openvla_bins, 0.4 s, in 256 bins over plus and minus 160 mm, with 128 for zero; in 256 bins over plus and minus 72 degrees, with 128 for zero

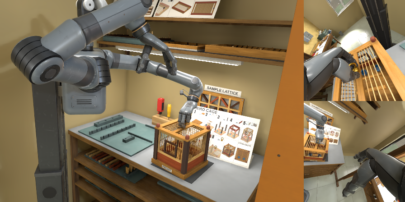R 13 -110 881, -6 96 29, 98 -1 22, 96, tips 17 -13 122, 29 106 123, 6 107 125, -18 107 121. L 177 131 1367, -6 96 29, 50 -22 84, 15, tips 16 -31 124, 25 -63 125, 6 -62 124, -14 -43 56. Camera 1588, 6 -96 -29

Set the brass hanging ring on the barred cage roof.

128 128 128 128 128 128 255 128 128 128 128 128 128 128 128 128 128 128 128 128 128 128 128 128 128 2 129 124 127 128 130 127 128 125 127 128 128 128
